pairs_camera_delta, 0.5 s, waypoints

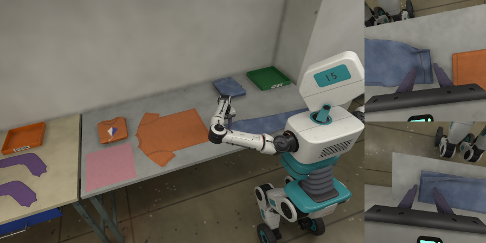R 949 -83 1629, 3 75 66, -95 22 -21, 54. L 291 57 1552, 12 73 67, -95 29 -14, 56. Base. Camera 1936, -8 -74 -67

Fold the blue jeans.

R: position x=+1 y=+10 z=+9 rotation rx=+0.2 ry=-0.1 rz=+0.1 grip=-1 | L: position x=+1 y=+9 z=+9 rotation rx=+0.4 ry=+0.0 rz=+0.0 | base forward=+0 left=+0 turn_left=+0.0
